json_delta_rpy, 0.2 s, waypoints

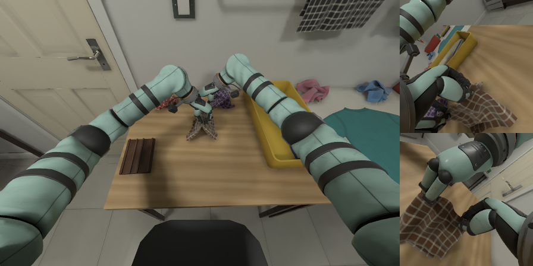R 610 -19 111, 0 6 -100, 3 100 6, 0, tips 15 35 103, 19 48 105, 5 46 104. L 523 -12 112, 0 4 -100, 4 100 4, 0, tips 14 -36 103, 18 -48 105, 4 -46 104. Base. Head 0 46. Camera 145 0 550, 59 0 -81, 0 -100 0

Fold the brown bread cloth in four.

{"right": {"position": {"x": -1.1, "y": 8.2, "z": 19.5}, "rotation": {"roll": 2.7, "pitch": -0.4, "yaw": -0.1}, "thumb": {"thumb_x": 1.7, "thumb_y": 28.2, "thumb_z": -16.3}, "index": {"index_x": -2.9, "index_y": -21.7, "index_z": -11.1}, "middle": {"middle_x": -0.6, "middle_y": -9.1, "middle_z": -4.7}}, "left": {"position": {"x": 0.3, "y": 7.3, "z": 19.5}, "rotation": {"roll": 2.1, "pitch": 0.0, "yaw": 0.5}, "thumb": {"thumb_x": 3.5, "thumb_y": -27.2, "thumb_z": -15.7}, "index": {"index_x": -1.5, "index_y": 19.9, "index_z": -9.9}, "middle": {"middle_x": 0.1, "middle_y": 8.7, "middle_z": -4.7}}, "base": {"forward": 0.0, "left": 0.2, "turn_left": 0.0}}
